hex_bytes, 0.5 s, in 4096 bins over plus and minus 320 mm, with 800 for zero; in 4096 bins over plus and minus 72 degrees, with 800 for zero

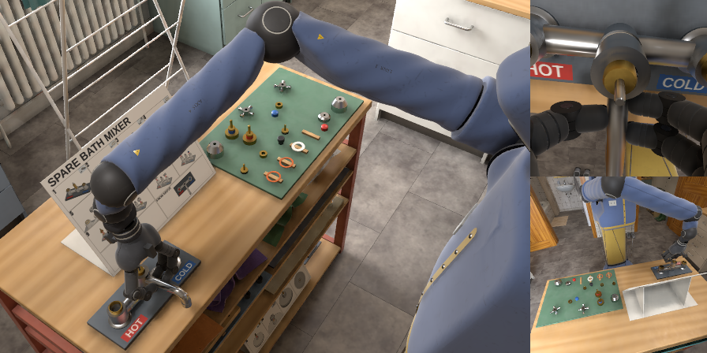R -255 1115 673, 22 97 -12, 51 -1 86, 12, tips 0 -19 158, 15 16 159, -15 16 160. Base. Camera 1192, -1 74 67, 100 1 0

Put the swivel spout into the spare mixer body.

8087FC818800800800FFF8007CD81C80082B81780082D817800800800
